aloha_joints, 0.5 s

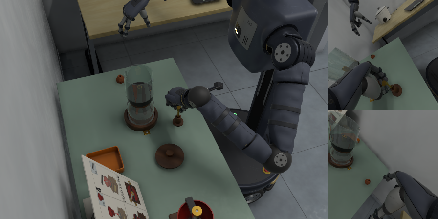R joints 83 71 -72 129 -110 73 -135, 470 -239 212, 0 0 -100, 97 26 0, 96, tips 15 -12 123, 24 106 124, 7 107 125, -10 40 66, -21 39 60. L joints 29 46 -34 126 75 -74 -20, 403 111 92, 2 -8 -100, -26 96 -9, 9, tips 16 -33 124, 23 -58 125, 6 -57 125, -10 -40 59, -21 -40 54. Torso joints 620. Camera 725 893 1107, -20 -60 -77, -95 31 1
[0.515, 0.796, -0.595, 2.197, 1.301, -1.298, -0.352, 0.09, 0.016, -0.033, 0.124, 0.023, -0.058, 0.125, 0.006, -0.057, 0.125, -0.010, -0.040, 0.059, -0.021, -0.040, 0.054, 1.448, 1.236, -1.259, 2.252, -1.923, 1.273, -2.361, 1.00, 0.015, -0.012, 0.123, 0.024, 0.106, 0.124, 0.007, 0.107, 0.125, -0.010, 0.040, 0.066, -0.021, 0.039, 0.060, 0.620]

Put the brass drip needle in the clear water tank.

[0.657, 0.786, -0.557, 2.232, 1.399, -1.407, -0.246, 0.00, 0.015, -0.042, 0.121, 0.023, -0.054, 0.124, 0.006, -0.053, 0.124, -0.010, -0.041, 0.057, -0.021, -0.041, 0.051, 1.448, 1.237, -1.259, 2.252, -1.923, 1.273, -2.361, 1.00, 0.015, -0.012, 0.123, 0.024, 0.106, 0.124, 0.007, 0.106, 0.125, -0.010, 0.040, 0.066, -0.022, 0.039, 0.059, 0.620]
